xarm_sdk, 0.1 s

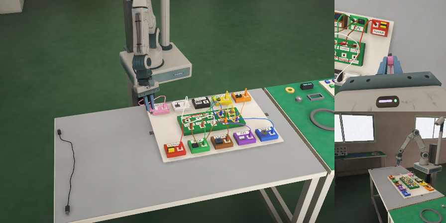R 483 -151 194, 30 4 -95, 13 -99 0, 16. Base. Camera 1778 -586 1241, -73 29 -62, 38 93 0
arm.set_servo_cartesian([482.6, -150.9, 194.1, -179.9, -17.8, 7.2])
arm.set_gripper_position(120)
base.move(0.0, 0.0, 0.0)

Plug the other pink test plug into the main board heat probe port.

arm.set_servo_cartesian([482.6, -151.2, 193.9, -179.9, -17.8, 7.2])
arm.set_gripper_position(4)
base.move(9.4, 0.0, 0.0)
